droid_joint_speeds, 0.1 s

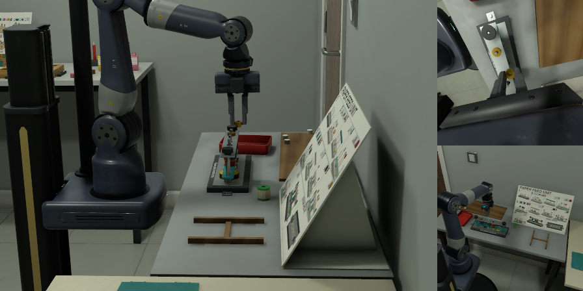R joints 14 7 94 1 78 75, 391 -80 142, 1 1 -100, 100 2 1, 20. Torso joints 340. Base. Camera 464 -1880 570, -7 96 -27, 100 6 -2

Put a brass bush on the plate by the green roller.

[0.18, -0.11, 0.20, 0.01, -0.10, -0.13, 1.00, 0.000, 0.000, 0.000, 0.00]
